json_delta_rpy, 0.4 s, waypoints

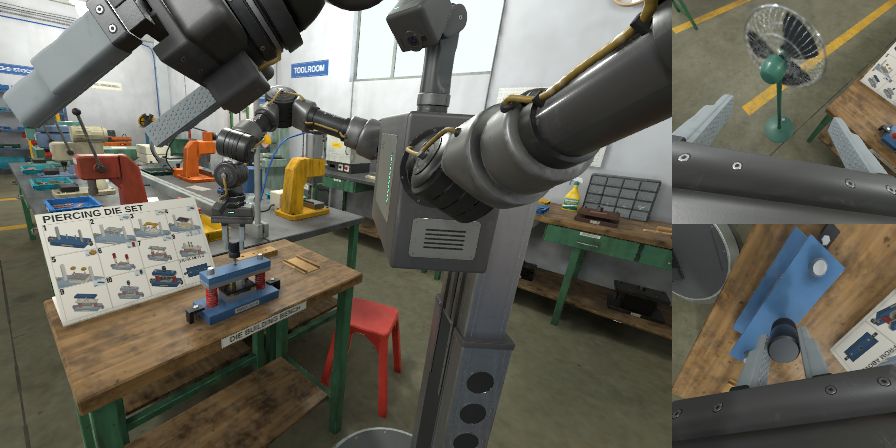R 523 -164 187, 0 0 -100, 99 13 0, 31. L 409 449 530, 80 4 -60, -6 -99 -15, 110. Base. Camera 237 702 536, -1 -96 -29, -100 -1 6

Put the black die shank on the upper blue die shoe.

{"right": {"position": {"x": -0.3, "y": 0.0, "z": -6.4}, "rotation": {"roll": 0.0, "pitch": 0.0, "yaw": -0.1}, "grip": 0.00}, "left": {"position": {"x": -0.3, "y": 0.1, "z": 0.1}}}
